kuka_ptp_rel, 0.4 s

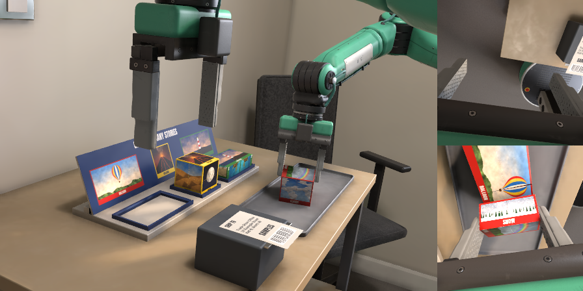R joints 105 27 -111 107 -78 67 -29, 528 -50 75, -2 12 -99, -97 -23 0, 69. L joints 143 70 -127 99 108 -100 26, 512 480 282, 0 0 -100, 0 -100 0, 110. Torso joints 543. Base. Camera 260 883 401, 43 -86 -28, -88 -47 9

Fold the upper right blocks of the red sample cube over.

R: PTP_REL {A1 4.20, A2 -14.60, A3 -5.05, A4 -4.54, A5 -2.17, A6 13.58, A7 8.85}
R: GRIP(67.8)
L: PTP_REL {A1 0.01, A2 -0.01, A3 0.00, A4 0.05, A5 0.00, A6 0.01, A7 0.06}
